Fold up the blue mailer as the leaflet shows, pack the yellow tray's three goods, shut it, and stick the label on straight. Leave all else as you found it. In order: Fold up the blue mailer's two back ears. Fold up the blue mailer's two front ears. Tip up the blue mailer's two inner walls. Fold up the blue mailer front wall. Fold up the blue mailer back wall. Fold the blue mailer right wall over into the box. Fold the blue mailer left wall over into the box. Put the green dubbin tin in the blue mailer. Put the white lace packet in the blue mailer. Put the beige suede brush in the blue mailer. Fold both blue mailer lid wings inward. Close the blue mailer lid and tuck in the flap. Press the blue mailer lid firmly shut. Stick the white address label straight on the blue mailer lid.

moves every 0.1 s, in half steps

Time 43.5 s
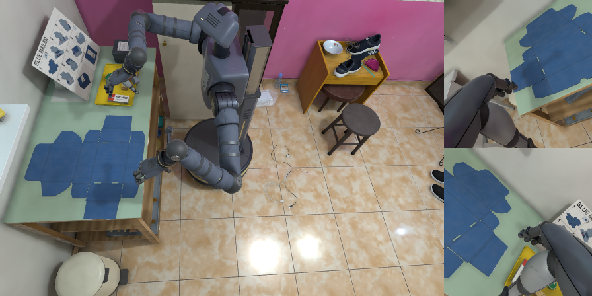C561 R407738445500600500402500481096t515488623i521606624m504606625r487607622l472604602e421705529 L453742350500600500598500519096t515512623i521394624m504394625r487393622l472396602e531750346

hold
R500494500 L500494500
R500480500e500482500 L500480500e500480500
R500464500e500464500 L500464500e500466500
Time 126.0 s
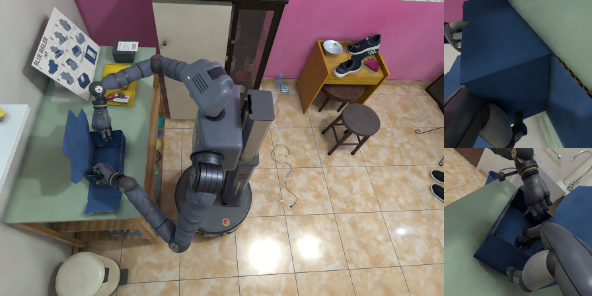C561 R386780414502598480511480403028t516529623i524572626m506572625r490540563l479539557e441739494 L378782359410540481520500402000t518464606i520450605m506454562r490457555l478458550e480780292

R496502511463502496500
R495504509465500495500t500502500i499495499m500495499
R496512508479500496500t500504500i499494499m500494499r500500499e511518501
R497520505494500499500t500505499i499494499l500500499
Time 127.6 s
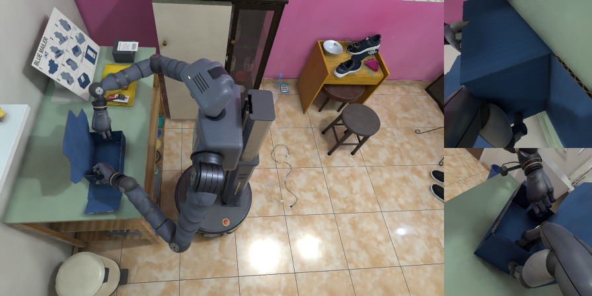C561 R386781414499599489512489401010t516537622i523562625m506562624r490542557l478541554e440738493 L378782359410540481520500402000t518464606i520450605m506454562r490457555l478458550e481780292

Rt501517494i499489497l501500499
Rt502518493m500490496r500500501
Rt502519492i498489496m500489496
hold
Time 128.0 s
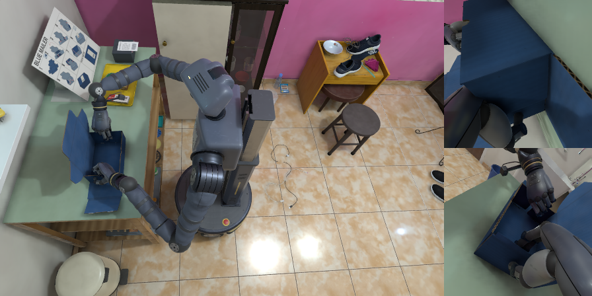C561 R386781414499599489512489401009t516537622i523561625m507561624r490542557l478541553e440738493 L378782359410540481520500402000t518464606i520450605m506454562r490457555l478458550e481780292

R499524506t502521491i498488495m499489495l500501499
hold
R499530506i499488496r500501500l500501499
R499538506t501518493i499490497m499491496r500500499l500500499
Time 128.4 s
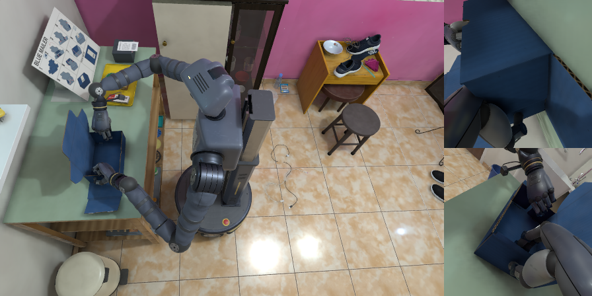C561 R386781414499599489512489401008t516538622i524561624m507561624r490544556l478542552e440738493 L378782359410540481520500402000t518464606i520449605m506454562r490457555l478458550e481780292

R499542506t501515494i499491497m499492497
R499548506t501514495i498492498r500499500
R499552506503502495500t501513496m499493498l501500499
R499556506505502493500i499494498
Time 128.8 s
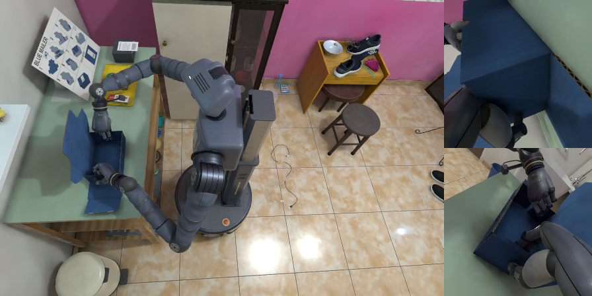C561 R386782414498599489512490401009t516535623i523559624m506559623r490544555l478541551e440738493 L378782359410540481520500402000t518463606i520449605m506454562r490457555l478458550e480780292

R501558507t500513495m500495498
R500558510505502491500m500497499
R500558510505502491500t500514495i499497499
hold
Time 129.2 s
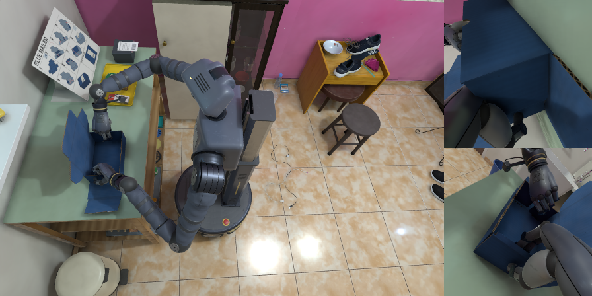C561 R386782413496600492513493401007t516534623i523557623m506557623r490543554l478541551e439738492 L378782359410540481520500402000t518463606i520449605m506454562r490457555l478458550e480780292

R500548510
R500536510498502488500t500514496e504508502
R500526510496502488500
R500518510494502489500
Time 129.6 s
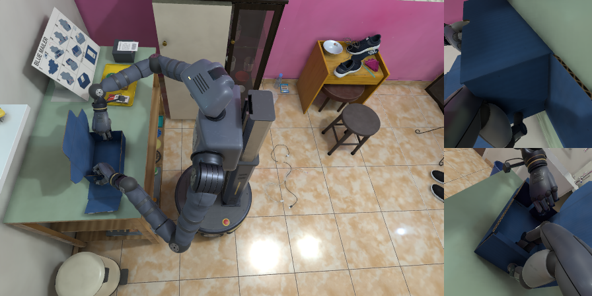C561 R386782414498600491513492401007t516535623i523557623m506557623r490544555l478541551e439737493 L378782359410540481520500402000t518463606i520449605m506454562r490457555l478458550e480780292

R500516510495504491500t501513496
Rt501514495i500496499m500496499
hold
hold
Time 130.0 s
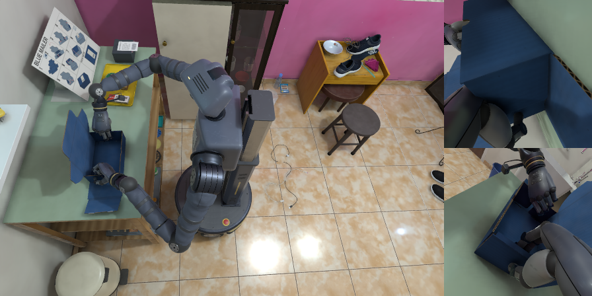C561 R386782414499600490512490401006t515535623i523557624m506557624r490544556l478541551e440737493 L378782359410540481520500402000t518463606i520449605m506454562r490457555l478458550e481780292

Rt502515495i499496499
Rt502518494i499494498m500495497
R501514507t504528488i498489496m499490495l500500501
R499508506t504532485i498487495m499488494
R499508506t505533484i498487495m499488494
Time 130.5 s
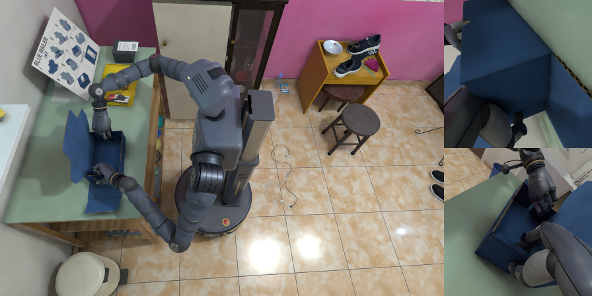C561 R386782414499600491512491401004t515537623i522555624m505556623r490544557l478541551e439737493 L378782359410540481520500402000t518463606i520449605m506454562r490457555l478458550e481780292

hold
R499514506i498486494m500488494l501500499
R498522504
R498528504499500496500t505533483
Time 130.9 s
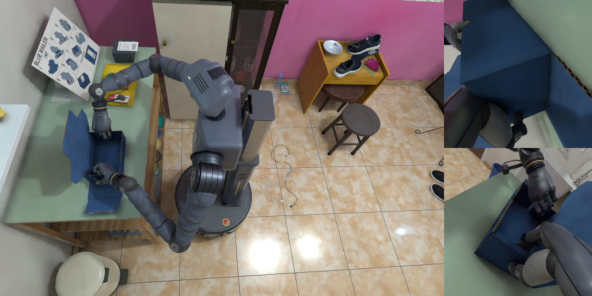C561 R386782414499599490512490401003t515536624i523555624m507555623r490544556l478541551e440737493 L378782359410540481520500402000t518463606i520449605m506454562r490457555l478458550e481780292

R499534506
R499534506
R499534506
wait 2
R499540506t504532484i498488494
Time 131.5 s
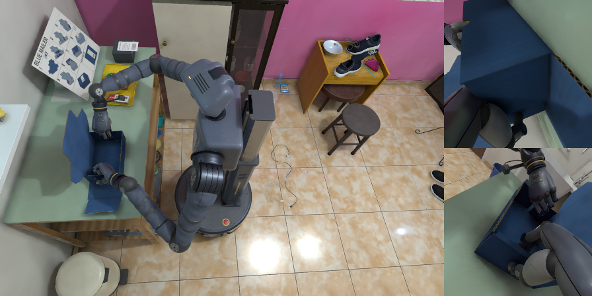C561 R386782414498599490513490401003t516537624i523555624m507555623r490544556l478541551e439738493 L378782359410540481520500402000t518463606i520449605m506454562r490457555l478458550e480780292

R499544506t503529486i498489495m499490495
R499548506t503528488i499490496m499491496
R499552506502504493500t503527488i499491496m499492496 Lt503483488i502511492
R499554506504504492500t503526489
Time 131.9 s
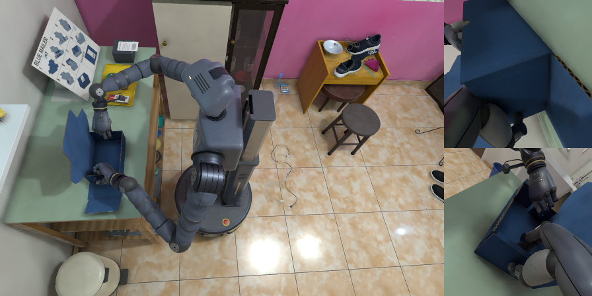C561 R386782414497599490513491401004t516536624i523555624m507555623r490544556l478541551e440738493 L378782359410540481520500402000t518463606i520449605m506454562r490457555l478458550e480780292

R499556506504502492500
R499556506503502490500t502525490i498492497m499493497
R499552506503502490500
R501544507t502525490
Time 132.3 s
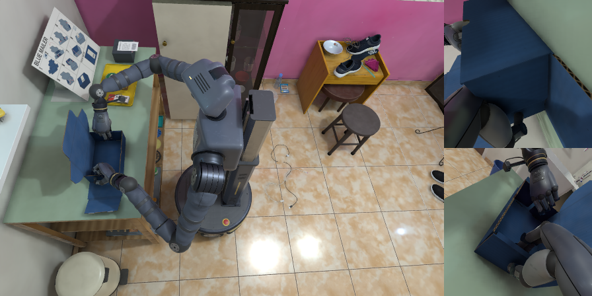C561 R386782414497600492513493401004t516536624i523554624m507555623r490544555l478541550e439737492 L378782359410540481520500402000t518464606i520449605m506454562r490457555l478458550e480780292

R501534507497502490500
R501526507
R501518507495502491500
R499516506
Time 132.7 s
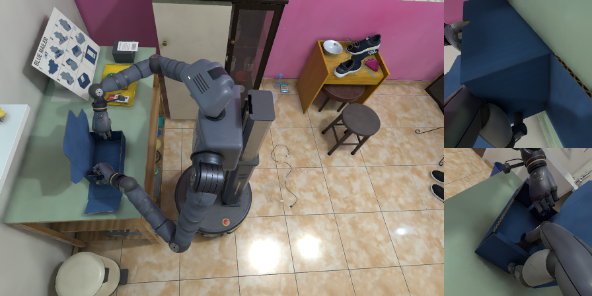C561 R386782414498600491513492401004t515536624i522555624m507555623r490544556l478541550e439738493 L378782359410540481520500402000t518464606i520449605m506454562r490457555l478458550e480780292

R499516506
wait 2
Lt501491494i501506496
Lt499500500i500501500m500500501
Lt500501500i500499500
Lt500502499i499497500
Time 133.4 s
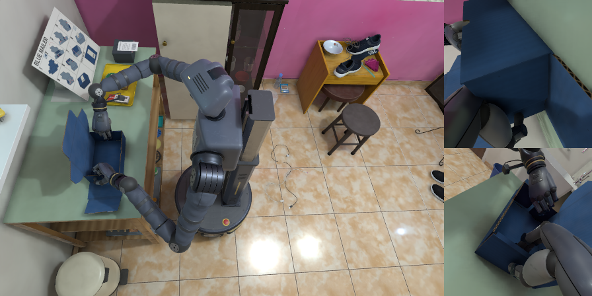C561 R386782414499600491513491401004t515536624i522555624m507555623r490544556l478541550e439738492 L378782359410540481520500402000t518465607i520449605m506454562r490457555l478458550e481780292

Lt501502499i500496500
Li499496500r500500501
Lt500501500
Lt500501500i500499500
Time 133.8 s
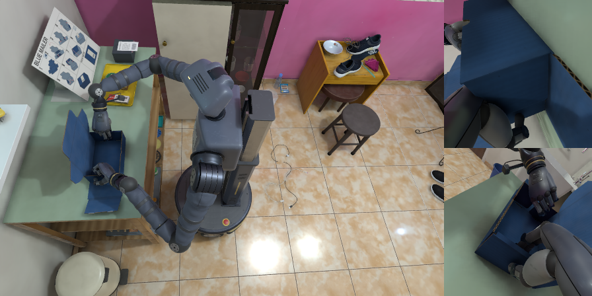C561 R386782414499600491513491401004t515536624i522555624m507555623r490544556l478541550e439738492 L378782359410540481520500402003t518467606i519445605m506454562r490458556l478458550e481780292

Lt499505501i499494502m500501503r500501504l501502503
Lt499506501i499493502m500502506l500501503
Li499494502m500502509l501502506
Li499497501m500501513r500501506l500501503
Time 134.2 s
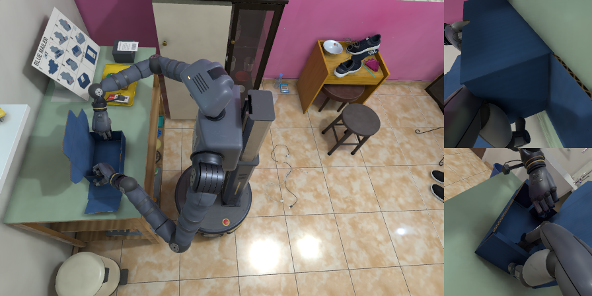C561 R386782414499600491513491401004t515536624i522555624m507555623r490544556l478541550e439738492 L378782359410540481520500402011t517473607i518438607m506456569r490459560l478460555e481780292

L498492497501502492500t499504500i499495501m500500507r500501505l501502503
L502460499505510471500m500500503r500501505l501501503
L506430495512514457500t499506499i499493500r500500502e428432460
L516426488516510449500t500501500
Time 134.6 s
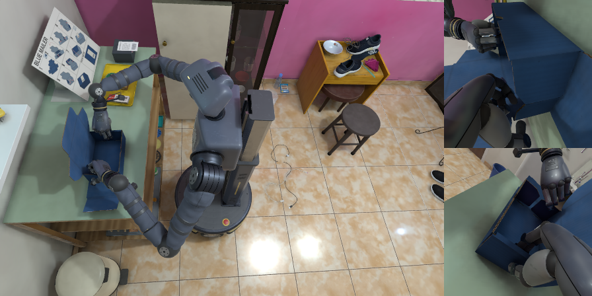C561 R386782414500600490512490401004t515536624i522555624m507555623r490544556l478541550e440738493 L380773358422562490514502401020t516478606i517431608m506456574r490460566l479461559e471771286

L525432483517506448500t500504500i499492500l500500501
L531436475522502447500
L525452477518500458500
L511478489509500480500
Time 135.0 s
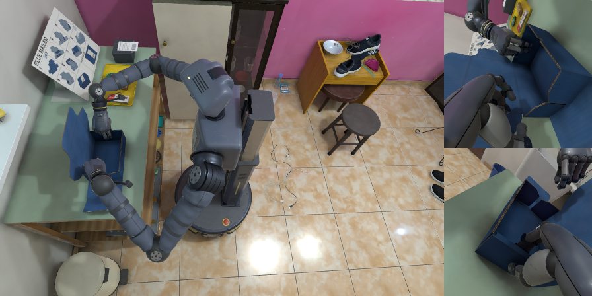C561 R386782414500600490512490401004t515536624i522555624m507555623r490544556l478541550e440738493 L387762354446584501514510402026t516481607i516425608m506456574r490460566l479461559e463761281

hold
L497502500
hold
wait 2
Lt500502504i500497506m500500504
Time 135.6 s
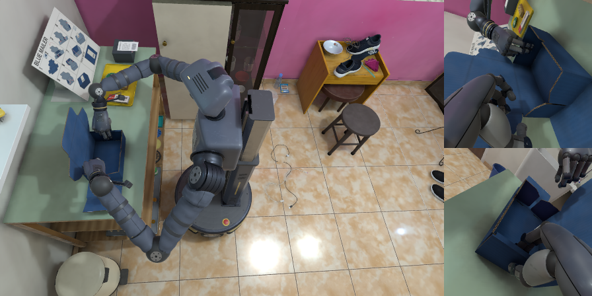C561 R386782414500600490512490401004t515536624i522555624m507555623r490544556l478541550e440738493 L387762354446584501515511402026t516481606i516425608m506456574r490460566l479461559e463760281

Lt501509512i501487514m499495522
Lt501520517i503477516m499472544
Lt498526512i505476510m500448544
Lt499520504i505488503m501445526
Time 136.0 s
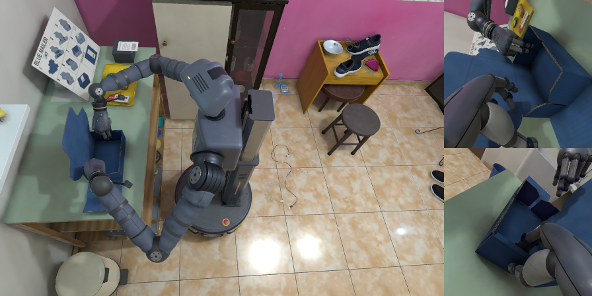C561 R386782414500600490512490401004t515536624i522555624m507555623r490544556l478541550e440738493 L387762354446584501515511402082t516505624i520398625m505419624r490460566l479461559e463760281

Lt498511499i505496500m501463507
Li503497500m501484500
hold
hold
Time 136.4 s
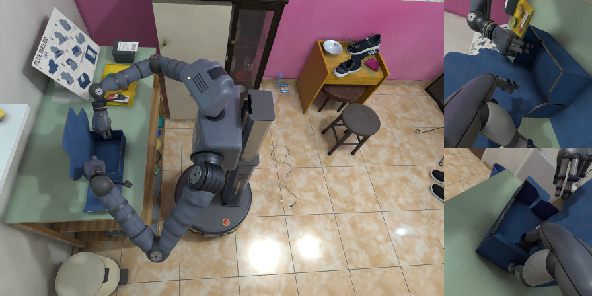C561 R386782414500600490512490401004t515536624i522555624m507555623r490544556l478541550e440738493 L387762354446584501515511402096t515512623i523395625m506394626r490460566l479461559e463760281

L510496474516498485500t500492502i500504501m500503500
L520490448532498472500t500487502i500511501m500511500
L523490433536498469500t500485501i500510500m500511500
L521496433538498470500t500490500i500507499m500511500
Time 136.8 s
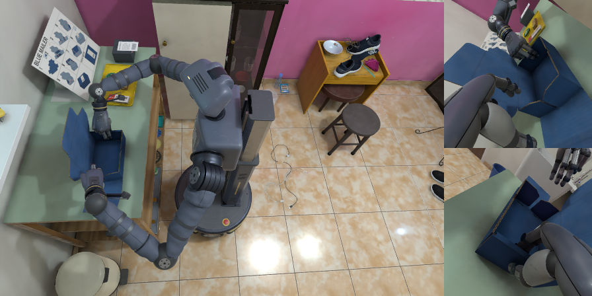C561 R386782414500600490512490401004t515536624i522555624m507555623r490544556l478541550e440738493 L393760344462591520520529406077t515498625i523408626m506405626r490460566l479461559e470759275

L516506434536498474500t500492499i500507499m500511500
L512516432534498478500t500490500i500510500m500512500
L508526427532500482500t500488500i500511500m500512500e548520496
L506536424530500486500t500489500i500511500m500512500
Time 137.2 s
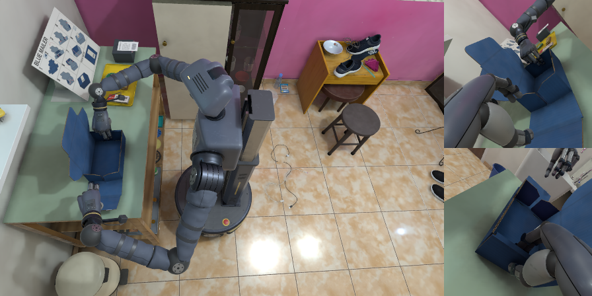C561 R386782414500600490512490401004t515536624i522555624m507555623r490544556l478541550e440738493 L396764329475587543526549417052t515486625i523419626m506419626r490460566l479461559e481761272

L500546423530500489500t500491500i500511500m500513500
L499550427528500493500t500491500i500512500m500513500
Rt504524490 L498534456516500498500t500491500i500513500m500513500
Lt500490500i500512500m500506500
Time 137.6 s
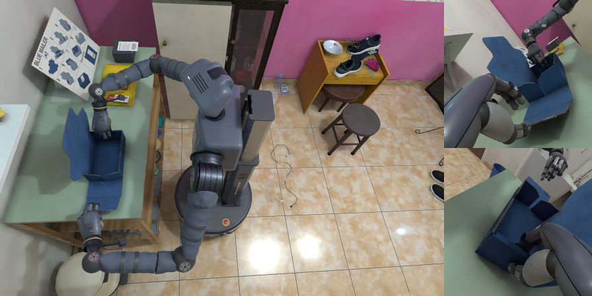C561 R386782414500600490512490401004t515536624i522555624m507555623r490544556l478541550e440738493 L397771317478579557528561426025t515475625i523434626m506435626r490460566l479461559e486766274

Lt500494500i500506500m500506500
L497500502t500495500i500503500
R500516500 Lt500498499i500502499m500502499
R500516497 Lt501492498i500505499m500504498r500500499l500499499
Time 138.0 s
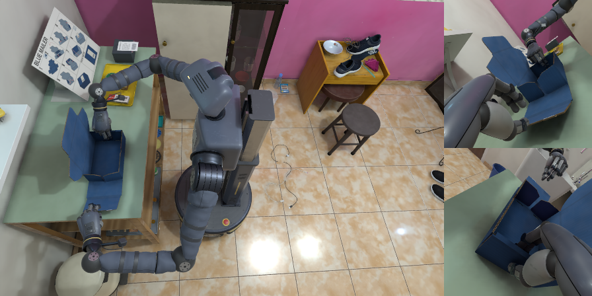C561 R386782414500600490512490401004t515536624i522555624m507555623r490544556l478541550e440738493 L397771317478580556528560425014t515469624i523440625m506439625r490460566l479461559e486766274

R500516497 Lt500498500i500501500m500500499r500500501l500500501
R500516497 Li500499500m500499500r500500501l500500501
hold
hold
Lr500500499
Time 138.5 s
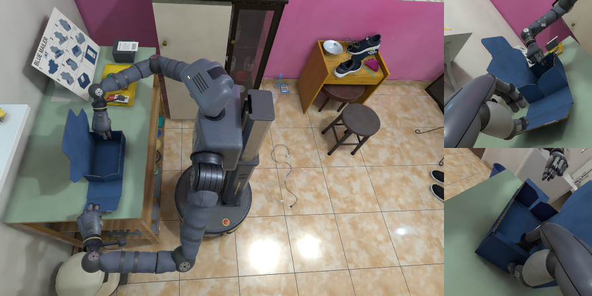C561 R386782414499600490512491401004t515536624i522555624m507555623r490544556l478541550e439738492 L397771318478580556528560425013t515467625i523440625m506439625r490460567l478461560e486766274

L497508500t500498500i500502501m500502501
L496534495t500495499i500501500m500501500l501500499
L498562491t500497500i500503500m500502500l501500500
L498576488502502499500t500495499i500503499m500502499
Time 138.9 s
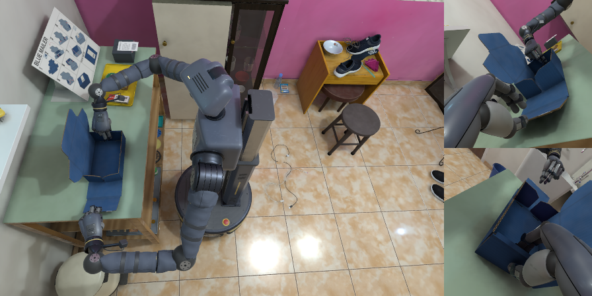C561 R386782414499600490512491401004t515536624i522555624m507555623r490544556l478541550e439738492 L397778317478580556528560425008t515464624i523441625m506440625r490460566l479461559e487768275

L498572491t501490497i499506498m500505498r500500498l500499498
L497548502t500499500i500501500m500501500r500501500l500499500
L496520514t500499500i500501500m500501500r500501500
L495496519t499503501i500498501m500498501r500500501l500500501
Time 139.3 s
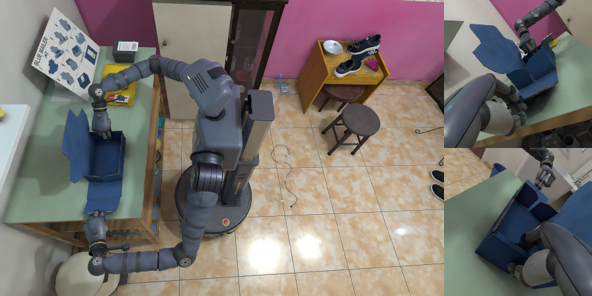C561 R386782414499600490512491401004t516536624i522555624m507555623r490544556l478541550e439738492 L397788316479579557527561426000t516459623i523445624m506444624r490460565l479460559e487771278

L496482524t500505501i501494501m500495502
L494478528t500509501i501490502m500491503
R500516503 L492482529t500507501m500492503
L492486532t500508500i501487502m500488502
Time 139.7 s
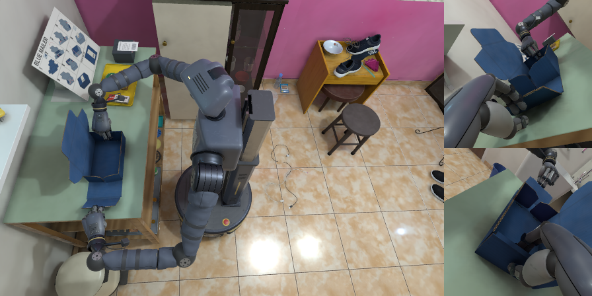C561 R386782414499600491513491401004t516536624i522555624m507555623r490544556l478541550e439738492 L396783320479579557527561426011t515467625i523441625m506441624r490460566l479460559e486771278

L492490532t500503500
L491498537502500499500t500507500i501487500m500487501
L492502542506500501500t500503500i500492500m500492501e496510511
L492488545507502502500t500507500i500494500m500490500
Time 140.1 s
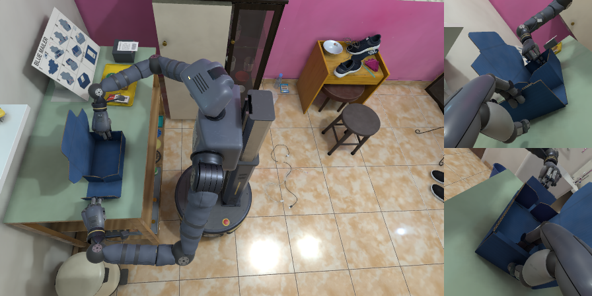C561 R386782414500600490513491401004t516536624i522555624m507555623r490544556l478541550e439738492 L395781328478578559527563427030t515473625i524428625m506428626r490460566l479460559e485772280

L492466545507504502500i500499500
R500516500 L492458545507506502500t500507500i500496500m500494499
R500516500 L493462549508508501500t500505500i500495500m500501500
L493470559506512501500t500506500i500491500m500501500
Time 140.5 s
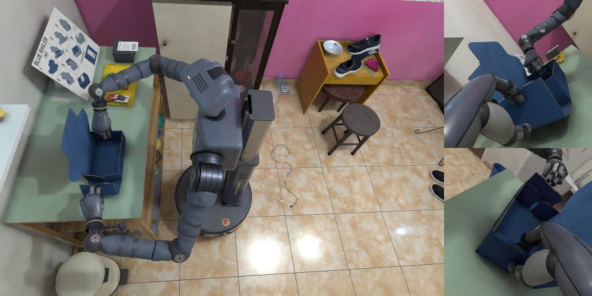C561 R386782414500600490512490401004t516536624i522555624m507555623r490544556l478541550e440738493 L394773338480574564523567430041t515480624i523427625m506421625r490460566l479460559e481773283

L492478565503514500500t500505500i500491500m500501500
L491490566500514500500t500506500i500489500m500497500
L491500566496512498500t500504500i500495500
L490512564493512498500t500504500i500497500m500494500
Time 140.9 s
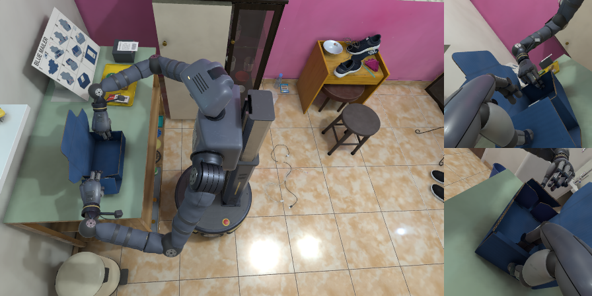C561 R386782414500600491512491401004t516536624i522555624m507555623r490544556l478541550e439738492 L393769352486574566515567427056t515489624i523416625m506420625r490460566l479460559e472773288

L492520557492512499500t501503500i501500500
L495516535496508501500m500497500
Li500501500
hold
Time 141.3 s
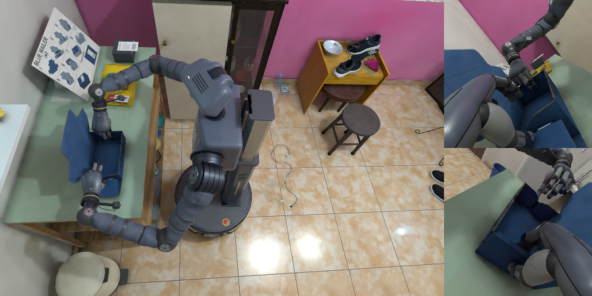C561 R386782414500600490512491401004t516536624i522555624m507555623r490544556l478541550e439738492 L392772360490577563511564424061t515492624i524416625m506416625r490460566l479460559e468774292

Lt500499500
hold
L498500497t500498500
L497488480
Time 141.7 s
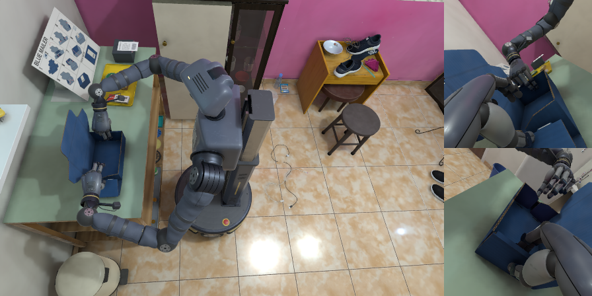C561 R386782414500600490512491401004t516536624i522555624m507555623r490544556l478541550e439738492 L392772359490577564511564424060t515492624i524416625m506416625r490460566l479460559e468774292

L495476461502498499500
L498474446504498499500t500499500
Rt502524490 L500478436506498501500t500498500i500501500m500501500
L503488429508496501500t500499500
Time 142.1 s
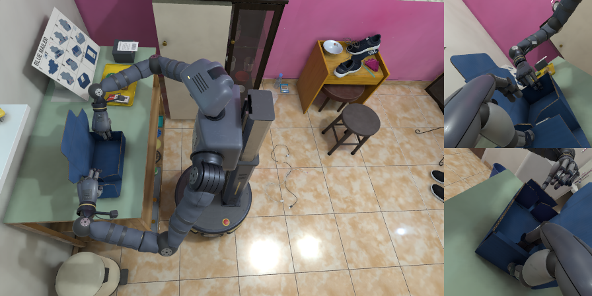C561 R386782414500600490512491401004t516536624i522555624m507555623r490544556l478541550e439738492 L392766348489575565512566426059t515490624i524417625m506416625r490460566l479460559e470771287

L505500422511496501500t500498500e529492472
L505514417511496501500t499500500
L505526417511494501500
L505546432515492503500
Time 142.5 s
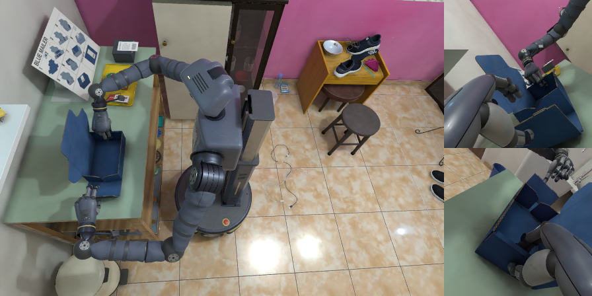C561 R386782414500600490512491401004t516536624i522555624m507555623r490544556l478541550e439738492 L394768330485569571514572432057t515489624i524417625m506417625r490460566l479460559e476770282

L504558451515492503500
L500542474511494501500
hold
hold
